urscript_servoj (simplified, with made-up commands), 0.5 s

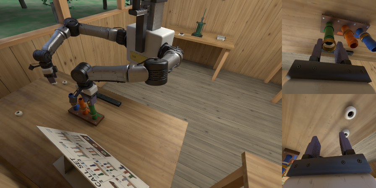R joints 107 50 -123 82 -76 73 -120, 585 -395 97, 0 0 -100, -55 -84 0, 52. L joints 105 17 -105 81 -74 82 -107, 580 48 173, 0 0 -100, 21 -98 0, 35. Torso joints 453. Base. Camera 825 551 692, -61 -43 -67, -62 78 6
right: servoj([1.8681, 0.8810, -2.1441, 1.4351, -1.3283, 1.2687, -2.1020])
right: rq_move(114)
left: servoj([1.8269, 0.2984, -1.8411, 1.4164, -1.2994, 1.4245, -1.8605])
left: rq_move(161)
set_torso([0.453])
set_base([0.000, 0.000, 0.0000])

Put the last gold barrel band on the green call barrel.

right: servoj([1.7978, 0.9851, -2.1429, 1.3593, -1.3583, 1.2330, -2.2700])
left: servoj([1.8263, 0.2983, -1.8409, 1.4141, -1.2998, 1.4246, -1.8622])
left: rq_move(177)
set_base([0.000, 0.000, -0.0005])
